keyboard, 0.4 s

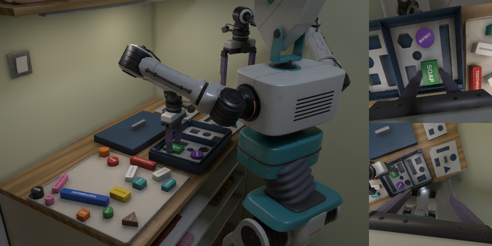R 226 429 1347, 0 100 0, 85 0 52, 128. L -30 689 1235, 0 100 0, -47 0 -89, 59. Base. Camera 1523, 1 42 91, 100 -2 0

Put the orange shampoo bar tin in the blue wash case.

L> a11 r42 s1 i1 e3
